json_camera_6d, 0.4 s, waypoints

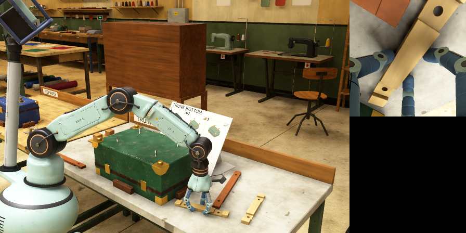R 98 357 1363, 0 95 31, -40 28 -87, 42, tips 0 -29 147, 27 16 146, -23 14 147. Base. Camera 774, -1 -95 -31
{"arm": {"position": [0.098, 0.357, 1.363], "rotation": [0.917, 0.120, -0.381, -0.400, 0.285, -0.871], "gripper": 0.042, "thumb": [0.000, -0.029, 0.147], "index": [0.027, 0.016, 0.146], "middle": [-0.023, 0.014, 0.147]}, "base": [0.000, 0.000, 0.000]}

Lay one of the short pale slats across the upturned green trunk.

{"arm": {"position": [0.100, 0.326, 1.355], "rotation": [0.937, 0.104, -0.333, -0.349, 0.291, -0.891], "gripper": 0.018, "thumb": [0.000, -0.018, 0.144], "index": [0.016, 0.009, 0.143], "middle": [-0.013, 0.007, 0.143]}, "base": [0.000, 0.000, 0.000]}
